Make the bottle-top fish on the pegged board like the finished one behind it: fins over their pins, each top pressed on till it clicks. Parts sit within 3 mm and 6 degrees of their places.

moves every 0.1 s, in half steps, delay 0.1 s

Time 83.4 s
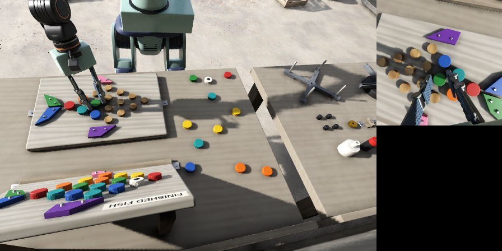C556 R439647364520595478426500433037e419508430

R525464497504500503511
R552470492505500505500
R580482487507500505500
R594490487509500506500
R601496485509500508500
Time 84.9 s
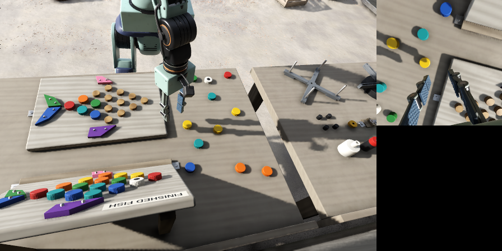C556 R505640354504600496425500433048e471501402

R556524492505500505500
R534520494504500503500
R515510497
hold
hold
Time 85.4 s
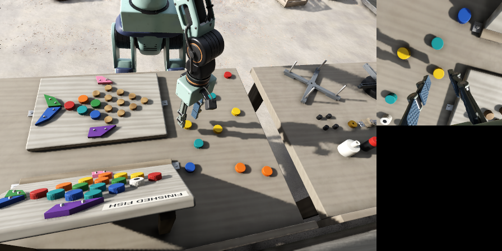C556 R518645352499600501425500434048e481508394

hold
hold
R502518500
R504534501
R504538501
R500528500
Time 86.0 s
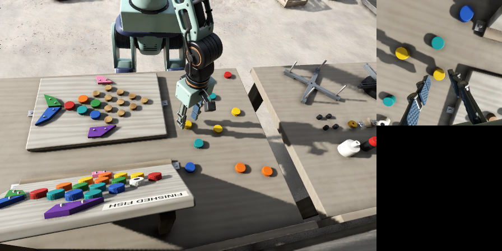C556 R519648353500600500425500434048e482510392

R500516500
hold
hold
R500500500500500500460
R500500500500500500460
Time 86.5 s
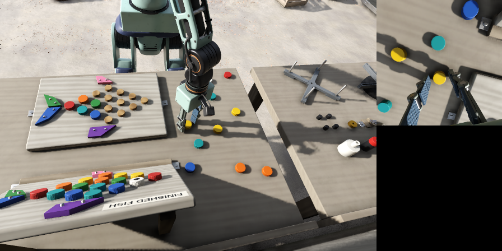C556 R519653352500600500425500434048e483512390

R500500500500500500460
R500500500500500500463
hold
hold
R500496500
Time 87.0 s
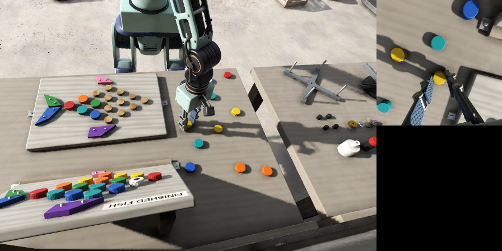C556 R519653352500600500425500434031e483512390

R498480502
R493462503
R476450508
R455448512
R431460521
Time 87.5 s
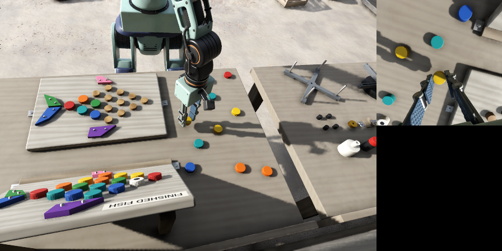C556 R518647353500600500425500434031e480507395

R414476526
R405490527
R403498528
R405500529
R405500527
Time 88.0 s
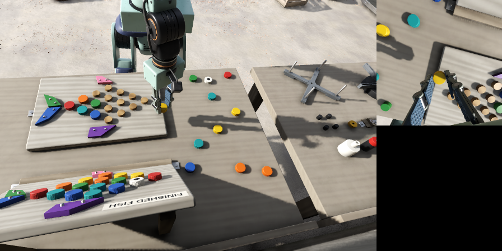C556 R496639359500600500425500434031e467499405

R403500526e451490531
R403500528
R403500530500500500500
R403500528
R403502526
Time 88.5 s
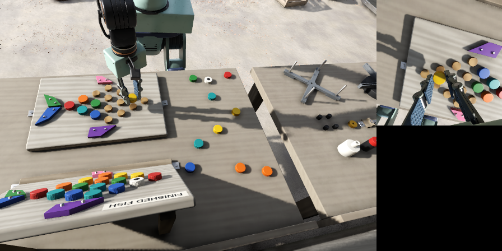C556 R467639368501600500425501434031e455496415

R405504527
R412506526
R418508525
R433512520
R453514513
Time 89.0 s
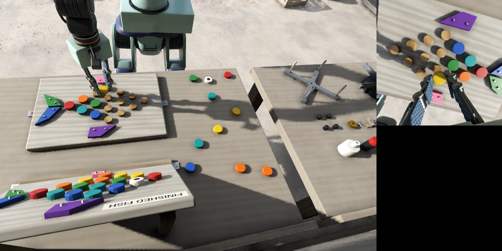C556 R442641375501600500425501434031e444496422

R474508507
R491502502
hold
hold
R501506496
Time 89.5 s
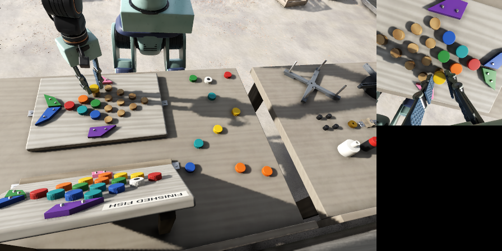C556 R436642377500600500425500434031e440497422

R503512494
R505516493
R505518495
R502526498
R500530500
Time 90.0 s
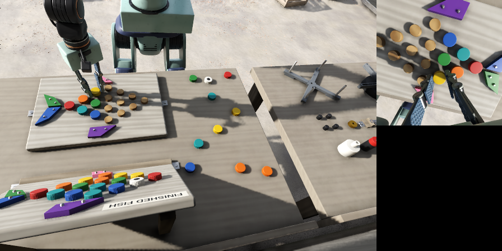C556 R437645375500600500425500434031e440499419

R498520500
hold
R498508500
R500498500
R500496500
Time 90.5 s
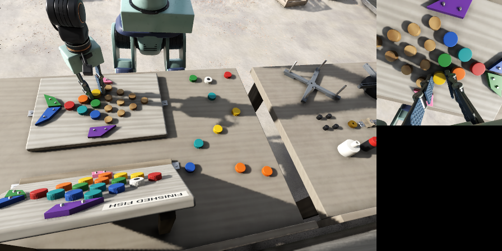C556 R437648375500600500425500434031e439501417

hold
hold
R498496500500500500510
R498496500500500500506
hold
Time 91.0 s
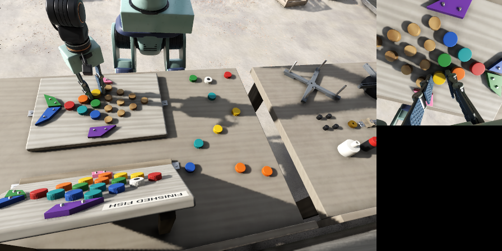C556 R436647375500600500425500434036e439500417

hold
R502490500
R504472499
R522464492500500500511
R549468479
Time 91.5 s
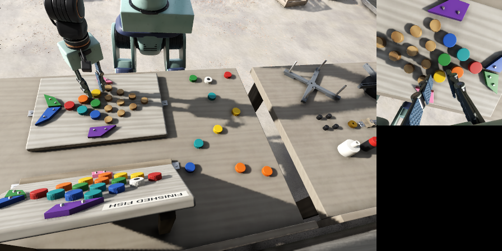C556 R437643375500600500425500434037e440499420

R571480467
R585488461e531498475
R591496458
R594500457
R593500459
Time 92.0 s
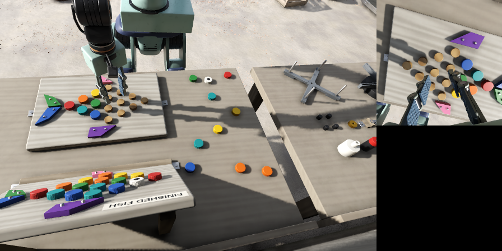C556 R458639366500600500425500434048e449497416

R595500459
R591500458
R591500458
R591500458
R594500457
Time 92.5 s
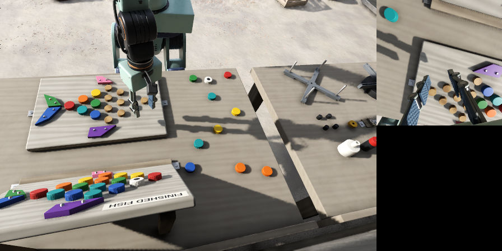C556 R484639354500600500425500434048e461500405

R594500457
R593500459
R591502458
R591504458e540534463
R591510460
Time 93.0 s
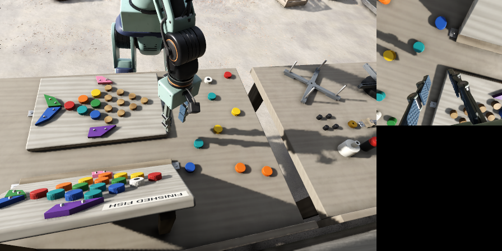C556 R509639343500600501425500434048e473506395

R582514463
R567518468
R549522477
R531520486
R513510494
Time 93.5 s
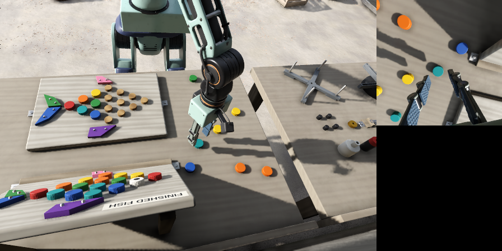C556 R528644335500600501425500434048e484517386

hold
hold
hold
hold
R498518500
R498536500
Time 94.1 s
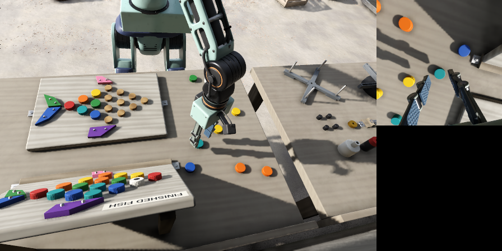C556 R529645334500600500425500434048e485518385

R498538500
R500528500
R500516502
R500504500
hold
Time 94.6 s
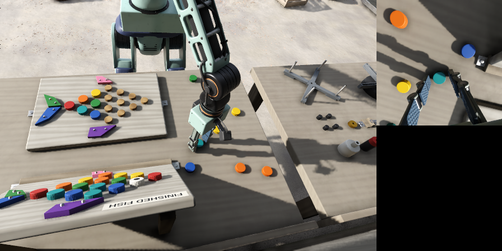C556 R529653334500600500425500434048e486522382

R500500500500500500460
R500500500500500500460
R500500500500500500460
R500500500500500500462
hold
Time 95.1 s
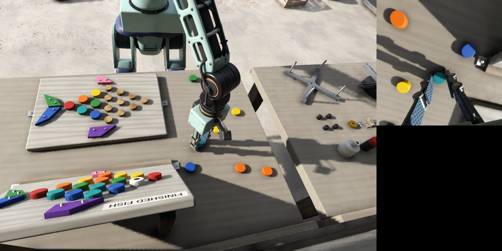C556 R529653334500600500425500434031e486522383

hold
R500496500
R498480500
R494460501
R475448505500504500500
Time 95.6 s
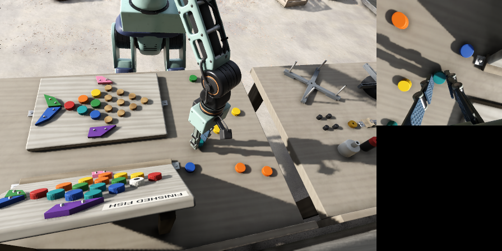C556 R528650334500600500425500434030e486521383

R451448511500508500500
R426460516502508500500
R409478519502508500500
R401492520502510500500
R396496521500510500500e444478526
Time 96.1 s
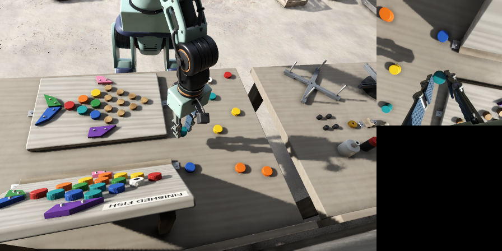C556 R510640338500600500421500439030e476510391

R398500521500508500500e445482524
R398500521502508502500e450484525
R398500521502510502500
R398500521500510500500
R396502521500510500500
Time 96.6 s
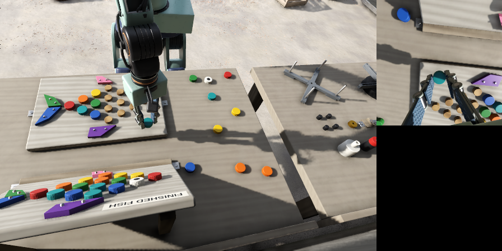C556 R483639344500600500416500446030e462505399

R398504521502508502500
R407506519502508502500
R415508517500508500500
R430512515500508500500
R449514513500506502500
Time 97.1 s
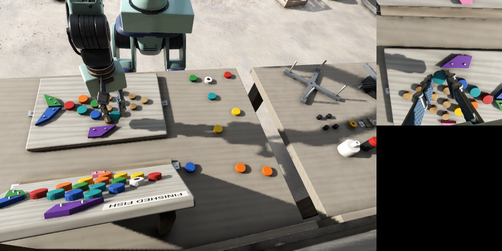C556 R457641349501600500412501453030e451504405

R475510505500504502500
R494504501
hold
hold
R501506496
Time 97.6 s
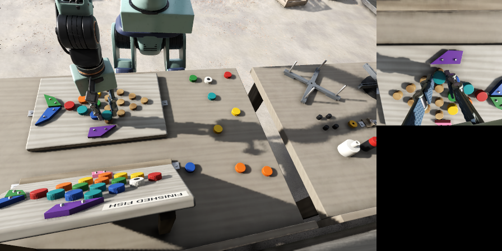C556 R452643350500600500411500455030e448504405

R501512494
R503516493
R503518494
R500526498
R500532500
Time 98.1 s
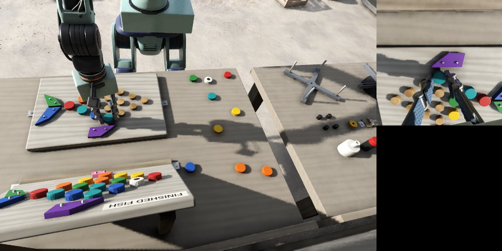C556 R453646349500600500411500455030e448507402

R500524500
R500520500
R500510500
R500498500
R500496500
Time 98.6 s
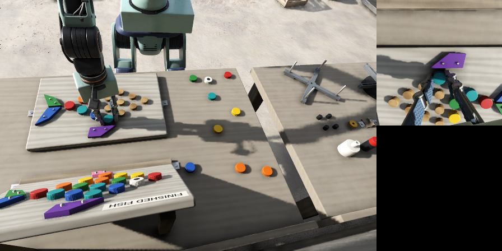C556 R453648349500600500411500455030e448508401

hold
hold
R500496500500500500510
R500496500500500500505
hold
hold
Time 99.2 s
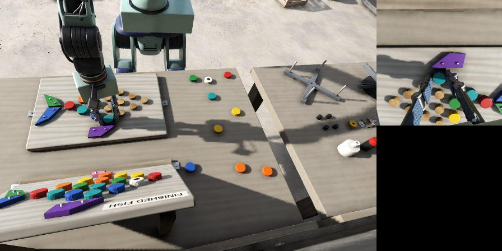C556 R453647349500600500411500455040e448507402

R502490502
R504472503
R519464508500500500513
R545468519
R569478531
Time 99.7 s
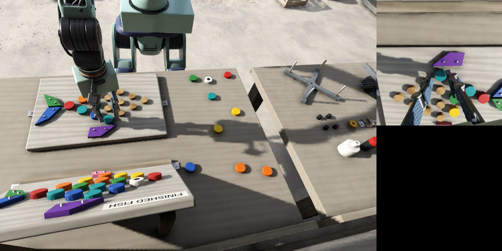C556 R454642349500600500411500455037e449504405

R585488536
R592496540
R592500540e540486505
R592500540
R590500540
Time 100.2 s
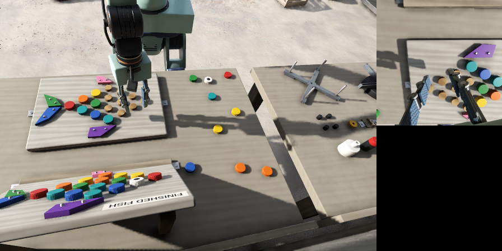C556 R474639358499600500411499455048e461498409

R590500540
R590500540
R590500540
R590500540
R593500538
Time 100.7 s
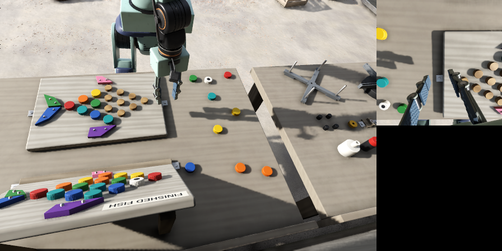C556 R501639370499600499411499455048e475495410

R593502538
R592504540
R590504540
R587508537
R581514534
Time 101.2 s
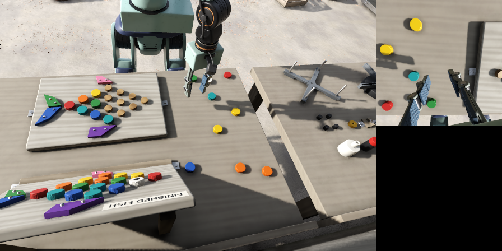C556 R524640380500600499411499455048e490496411

R568518529
R549522521
R530520512
R513510505
hold
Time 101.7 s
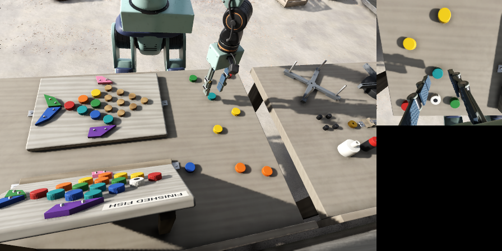C556 R543645388500600500411500455048e502500410

hold
hold
hold
R500518500
R502536500
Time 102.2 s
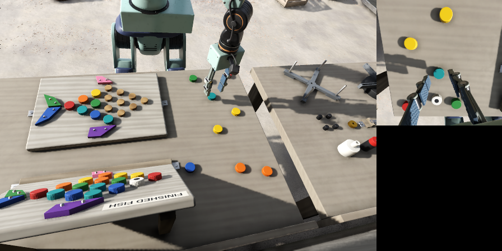C556 R543645388500600500411500455048e502500410

R502538500
R500528500
R500516500500500500500
hold
hold
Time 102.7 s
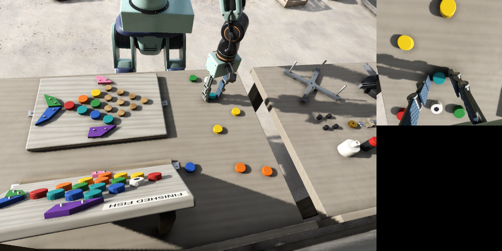C556 R543653388500600500411500455048e507505406

R500498500500500500460
R500498500500500500460
R500500500500500500460
R500500500500500500460
hold
hold
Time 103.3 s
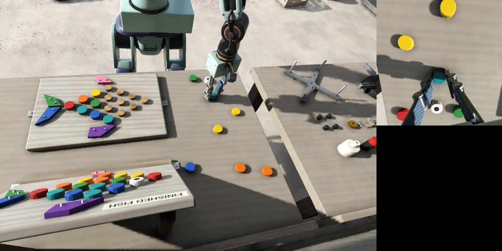C556 R543653388500600500411500455031e507505406

R500498500
R498482500e483490503
R494462499e467478512
R477448494500496500500
R454448487500494500500
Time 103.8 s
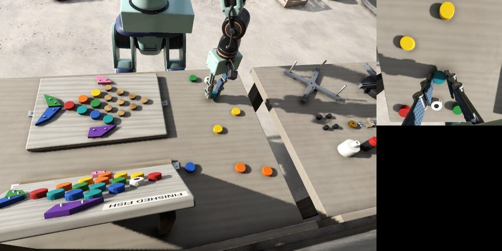C556 R543648388500600500411500455030e503502407

R430460481502494500500
R411476475502492500500
R404490472500492500500
R405498474500494500500
R403500473500494502500
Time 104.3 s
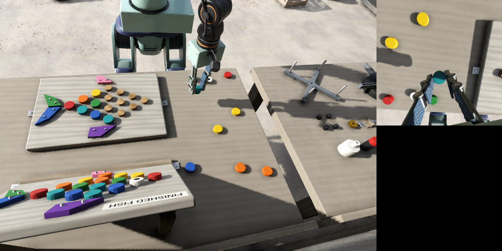C556 R524639382501600500414501449030e486495412

R402500471500492502500
R403500473500492502500
R404500472500494502500
R406500472500494500500
R404500472500492500500
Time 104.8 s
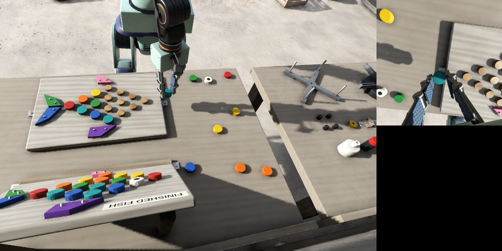C556 R497639375500600500417500444030e472494413

R402500471500492502500
R403500473500492502500e444508504
R403500473500494502500
R404502472498494500500
R411506473498492502500
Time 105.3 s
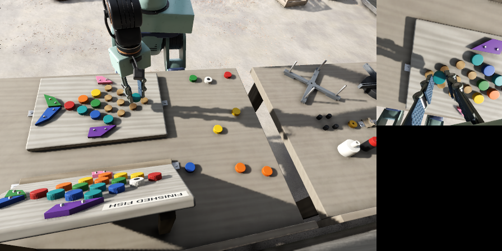C556 R470639367500600501421501438030e456496413

R419508476500492502500
R434512481
R452514487500496500500
R475510493
hold
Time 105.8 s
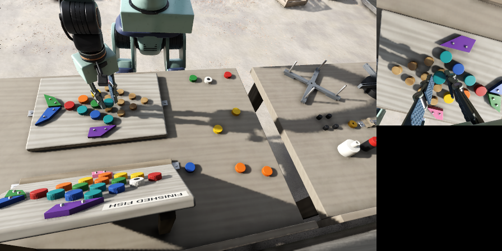C556 R450642361501600501425501434030e445501412

hold
hold
R502506498
R505512495
R505516493
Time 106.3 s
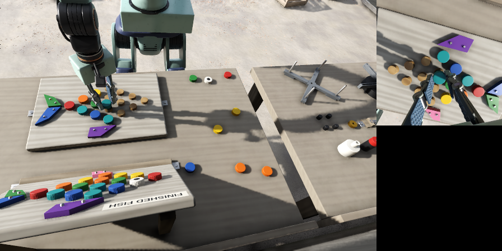C556 R449643361500600500425500433030e444501412

R505518495
R502526500
R500532500
R500524500
R500518500
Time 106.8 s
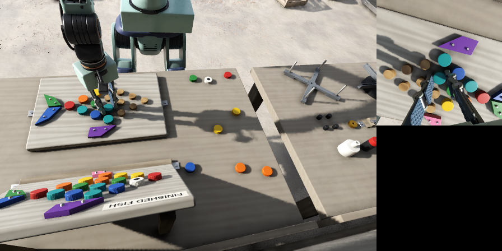C556 R450648360500600500425500434031e444504407

R500508500
R500496500500500500500
R500494500
hold
hold
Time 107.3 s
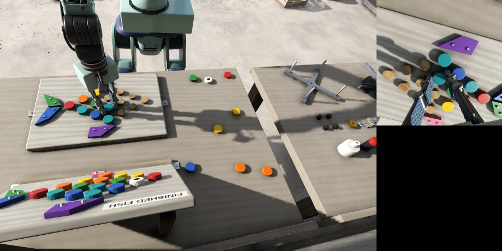C556 R450648360500600500425500434030e445504408

R500494500500500500510
R500494500500500500505
hold
hold
R502490500
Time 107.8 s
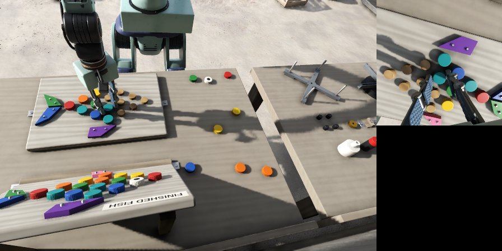C556 R450647360500600500425500434036e445503408

R504472499
R524462492500500500513
R554468482
R579480472498500498500
R594492465
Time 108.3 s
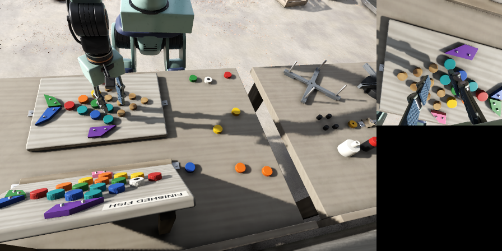C556 R458640357500600499425500434049e448500411

R598498464e535510468
R602500464498500498500
R602500464
R602500464496500497500
R603500463
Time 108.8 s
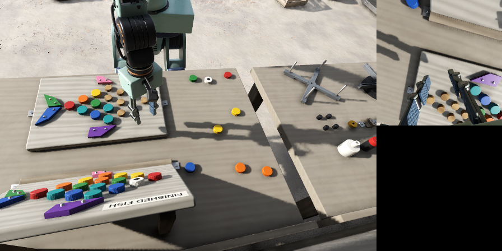C556 R485639348502600498425500434049e459502403

R603500463496500497500
R600500464
R598500464498500498500
R603500463496500497500
R600500464496500497500
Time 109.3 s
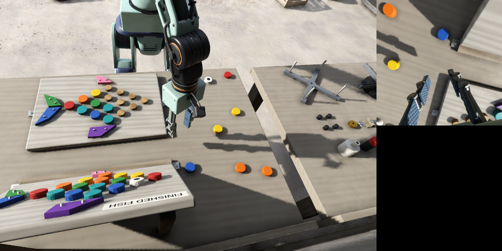C556 R514639338503600496425500434049e473508394

R600500464
R601500462496498497500
R600500464497498495500
R600500464e548542474
R603500463496500497500e554548476
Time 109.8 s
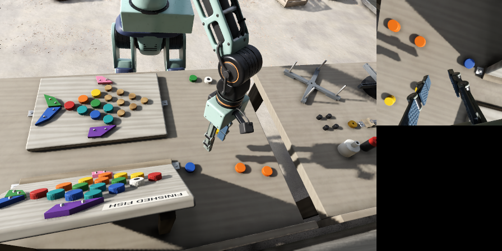C556 R538639329505600495425500433049e488517386

R600500464
R602502464496500497500
R600504464
R596508465496500497500
R592512465
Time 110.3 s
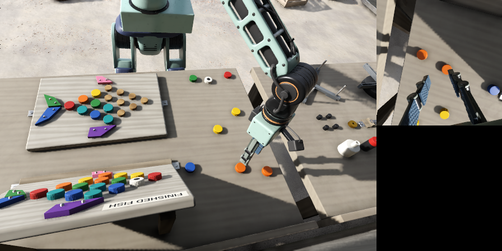C556 R569640318506600493425500433049e505533381

R575518469496500497500
R557522478
R535518486496500497500
R516508493
hold
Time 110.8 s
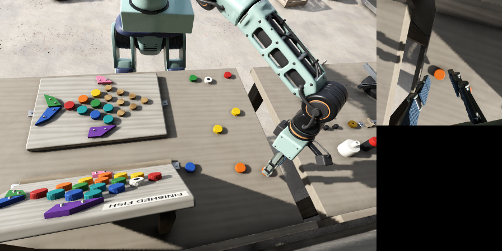C556 R585644313507599492426500433049e520552380

hold
hold
R500520498
R500536498
R500540500
